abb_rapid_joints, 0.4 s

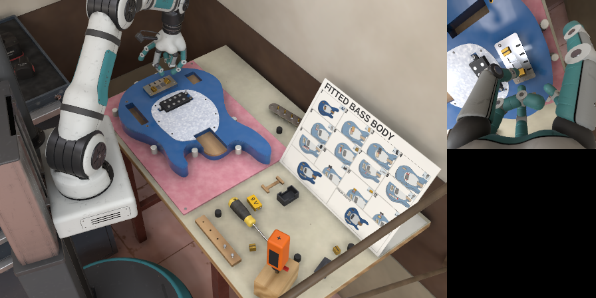R joints -51 43 83 8 65 22, 394 472 104, -21 -6 -98, 88 42 -22, 48, tips 0 -20 146, 96 -31 141, 33 45 146, -12 17 147, 20 7 93. Torso joints 665. Base. Camera 107 -1004 1354, 21 64 -74, 94 -33 -2
MoveAbsJ [-51.4,43.1,82.7,8.1,64.9,22.1], vmax, fine, tool0;
g_MoveTo 48.1;
Set_thumb [0.0,-20.0,146.4];
Set_index [96.1,-31.0,140.6];
Set_middle [32.6,44.8,146.5];
Set_ring [-11.9,17.0,147.0];
Set_little [19.8,6.6,93.5];
Set_torso [665.1];
Set_base [0.0,0.0,0.0];

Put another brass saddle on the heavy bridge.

MoveAbsJ [-49.4,47.9,75.7,11.5,73.4,29.2], vmax, fine, tool0;
g_MoveTo 47.8;
Set_thumb [0.0,-19.3,146.6];
Set_index [96.4,-31.0,140.5];
Set_middle [32.7,45.2,146.6];
Set_ring [-11.6,16.9,146.9];
Set_little [19.9,6.7,93.2];
Set_base [0.1,0.0,0.0];
